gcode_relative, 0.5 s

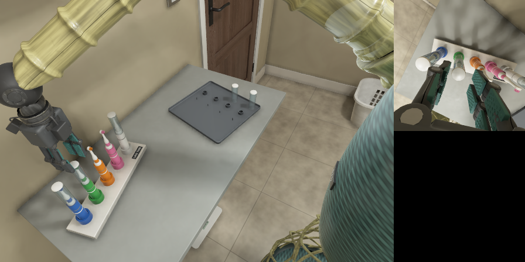R 799 189 234, 0 0 -100, 19 -98 0, 41. Base. Camera 290 367 724, 37 -59 -72, -88 -46 -7

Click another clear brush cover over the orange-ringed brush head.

G91 G1 X-31.1 Y-92.3 Z17.1
